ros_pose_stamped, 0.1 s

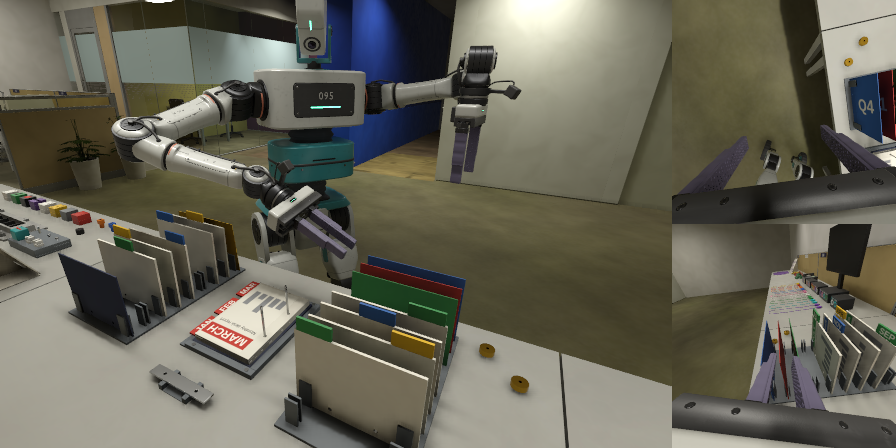R 554 -164 187, 77 47 -42, 41 -88 -23, 27. L 520 200 302, 0 0 -100, 49 -87 0, 128. Base. Camera 1130 -510 512, -81 45 -38, 48 87 1
right_pose: {position: {x: 0.5540, y: -0.1642, z: 0.1867}, orientation: {x: -0.833, y: -0.122, z: -0.495, w: 0.212}}
right_gripper: {position: 0.0272}
left_pose: {position: {x: 0.5201, y: 0.2003, z: 0.3017}, orientation: {x: -0.968, y: -0.252, z: -0.001, w: 0.001}}
left_gripper: {position: 0.1280}
base: {forward: 0.0000, left: 0.0000, turn_left: 0.000}

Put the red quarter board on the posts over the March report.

right_pose: {position: {x: 0.5595, y: -0.1593, z: 0.1674}, orientation: {x: -0.840, y: -0.191, z: -0.479, w: 0.170}}
left_pose: {position: {x: 0.5201, y: 0.2006, z: 0.3015}, orientation: {x: -0.968, y: -0.252, z: 0.000, w: 0.000}}
